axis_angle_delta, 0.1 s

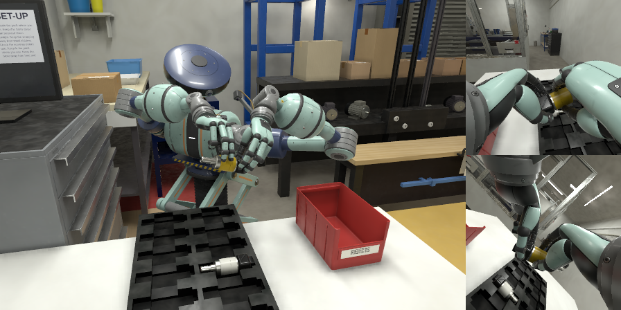R 448 387 267, 44 42 -79, 34 74 58, 32, tips 22 30 126, 23 76 128, 2 77 129, -9 32 71. L 422 425 251, 53 -26 -81, -59 -80 -13, 39, tips 15 -17 125, 24 -70 126, 7 -72 125, -10 -40 66. Camera 1062 827 558, -78 -52 -35, -55 83 -1

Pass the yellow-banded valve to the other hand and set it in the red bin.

right position: 0.0 -0.1 0.1; rotation: 0.61 -0.79 -0.03 0.5; gripper: 1.7; thumb: 0.1 1.6 -0.4; index: -0.1 -1.1 -0.1; middle: 0.0 -0.7 -0.1; ring: 0.0 0.0 0.0
left position: 0.0 0.0 0.0; gripper: 2.1; thumb: 0.2 -2.7 -0.6; index: -0.1 0.7 -0.2; middle: -0.1 1.3 -0.3; ring: 0.0 0.0 -0.2
